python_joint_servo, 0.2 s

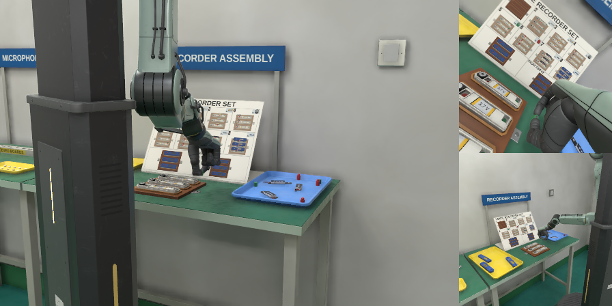R joints -46 -16 100 -20 -47 29, 380 262 54, 7 2 -100, 90 42 8, 0, tips 23 42 128, 25 69 130, 8 53 80, -13 50 72. Torso joints 831. Base. Camera -462 -854 399, 64 75 -19, 76 -65 1
arm.servo_j([-0.806, -0.277, 1.752, -0.343, -0.820, 0.512])
arm.gripper.move(0.000)
arm.move_thumb(0.023, 0.042, 0.128)
arm.move_index(0.025, 0.069, 0.130)
arm.move_middle(0.008, 0.053, 0.080)
arm.move_ring(-0.013, 0.050, 0.072)
torso.move(0.831)
base.move(0.000, 0.000, 0.000)

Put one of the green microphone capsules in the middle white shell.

arm.servo_j([-0.941, -0.262, 1.712, -0.438, -0.848, 0.689])
arm.move_thumb(0.023, 0.044, 0.127)
arm.move_index(0.025, 0.067, 0.129)
arm.move_ring(-0.013, 0.049, 0.072)
